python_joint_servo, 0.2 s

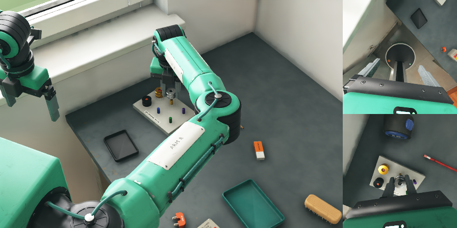R joints 84 14 -94 58 -92 81 -148, 741 -91 65, 0 0 -100, 21 -98 0, 30. L joints 155 21 -124 131 -40 58 -105, 340 72 319, 0 0 -100, 0 -100 0, 110. Torso joints 635. Camera -228 -544 1109, 62 29 -73, 40 -91 -2
right.servo_j([1.461, 0.252, -1.649, 1.014, -1.610, 1.422, -2.584])
right.gripper.move(0.030)
left.servo_j([2.702, 0.371, -2.166, 2.294, -0.690, 1.009, -1.824])
left.gripper.move(0.110)
torso.move(0.635)

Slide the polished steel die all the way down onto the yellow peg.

right.servo_j([1.455, 0.254, -1.651, 1.015, -1.613, 1.416, -2.584])
right.gripper.move(0.000)
